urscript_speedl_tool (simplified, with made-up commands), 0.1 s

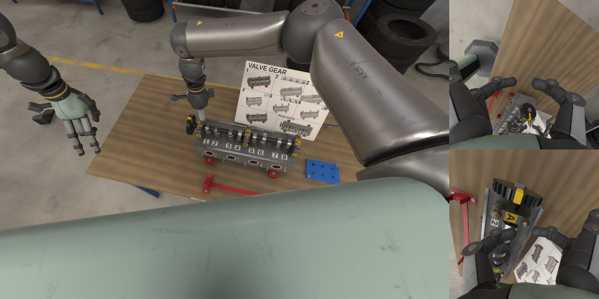R -92 575 438, 0 100 0, -21 0 98, 23, tips 0 -21 128, 23 101 130, 0 20 131, -23 101 130. L -424 482 324, -1 100 0, -17 0 99, 23, tips 0 21 129, 23 -103 129, 0 -19 131, -23 -102 129. Base. Camera 779, 0 90 44, 100 0 0

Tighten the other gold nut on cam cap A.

right: speedl(in_tool([-0.117, -0.035, -0.157, 0.00, 0.00, 0.00]), a=5)
right: rq_move(206)
right: set_thumb([0.000, -0.029, 0.009])
right: set_index([0.000, 0.000, 0.000])
right: set_middle([0.000, 0.013, -0.003])
right: set_ring([0.000, 0.000, 0.000])
left: speedl(in_tool([0.000, 0.000, 0.000, 0.00, 0.00, 0.00]), a=5)
left: rq_move(209)
left: set_thumb([0.000, 0.000, 0.000])
left: set_index([0.000, 0.000, 0.000])
left: set_middle([0.000, 0.000, 0.000])
left: set_ring([0.000, 0.000, 0.000])
set_base([0.000, 0.000, 0.00])
